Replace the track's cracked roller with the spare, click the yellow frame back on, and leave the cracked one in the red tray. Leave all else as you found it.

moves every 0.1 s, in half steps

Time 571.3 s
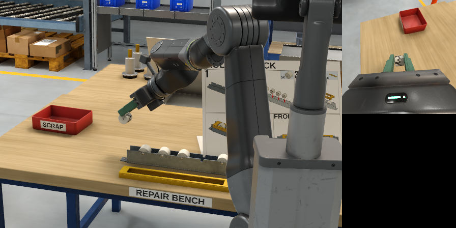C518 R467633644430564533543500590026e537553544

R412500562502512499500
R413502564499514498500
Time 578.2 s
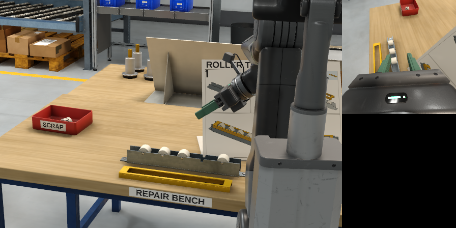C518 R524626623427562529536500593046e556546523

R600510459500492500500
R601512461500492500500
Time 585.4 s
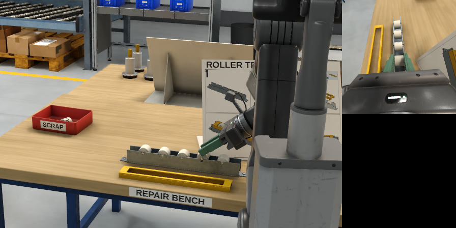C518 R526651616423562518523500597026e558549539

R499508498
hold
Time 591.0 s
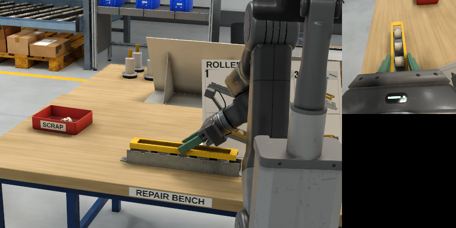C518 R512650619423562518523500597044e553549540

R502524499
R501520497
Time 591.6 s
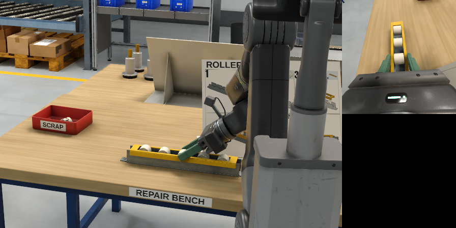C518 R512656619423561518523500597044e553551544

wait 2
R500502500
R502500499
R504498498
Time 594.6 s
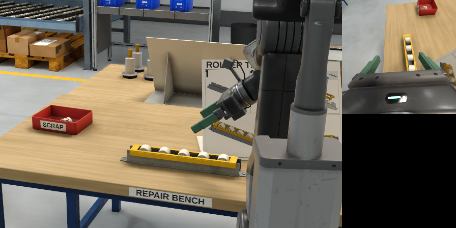C518 R522626604423562518523500597110e555545511

hold
hold
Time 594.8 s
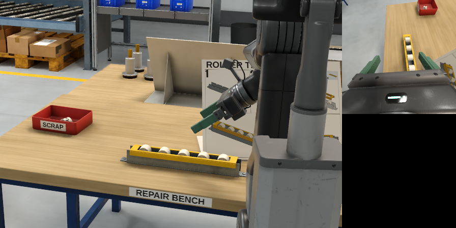C518 R522626604423562518523500597110e555545511

hold
hold
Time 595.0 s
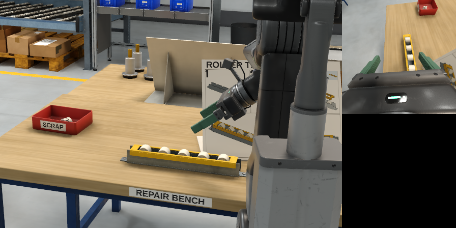C518 R522626604423562518523500597110e555545511

hold
hold
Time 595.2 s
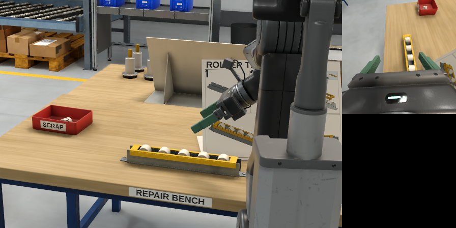C518 R522626604423562518523500597110e555545511

hold
hold
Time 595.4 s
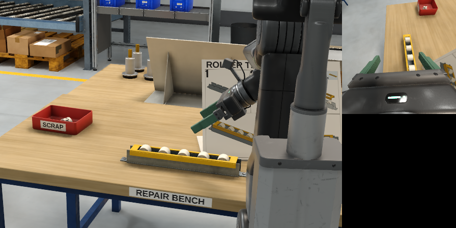C518 R522626604423562518523500597110e555545511

done
